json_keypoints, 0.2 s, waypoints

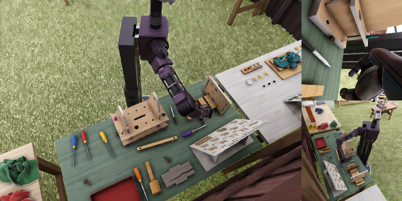R 285 -253 121, -3 60 -80, -99 8 10, 14, tips 12 21 104, 13 59 105, 5 37 63, -8 34 55, -18 32 50. Base. Camera 56 -883 1300, -1 50 -87, 100 4 1
{"arm": {"points": [289.0, -325.2, 216.9, 302.3, -254.5, 119.3, 268.1, -251.8, 122.7], "thumb": [12.3, 20.6, 104.2], "index": [12.8, 58.6, 105.1], "middle": [5.4, 36.6, 62.6], "ring": [-8.2, 34.1, 55.4], "little": [-17.7, 32.4, 49.6]}, "base": [0.0, 0.0, 0.000]}

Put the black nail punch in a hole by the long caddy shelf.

{"arm": {"points": [270.3, -345.2, 194.4, 275.5, -277.7, 93.9, 241.0, -280.4, 96.3], "thumb": [12.4, 20.4, 104.2], "index": [12.5, 58.8, 105.3], "middle": [5.4, 36.5, 62.6], "ring": [-8.3, 34.2, 54.9], "little": [-17.2, 32.4, 49.1]}, "base": [-0.1, 0.6, 0.000]}
